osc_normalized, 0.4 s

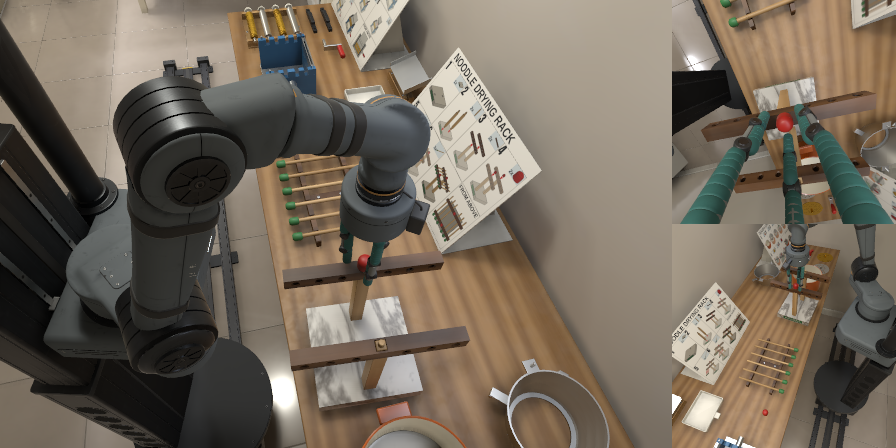R 440 56 255, -1 1 -100, 75 66 -1, 46. Base. Camera 384 -323 900, 1 58 -82, 100 4 3

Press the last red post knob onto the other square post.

[-0.008, 0.018, 0.113, 0.000, 0.000, 0.000, 0.28, 0.000, 0.000, 0.000]
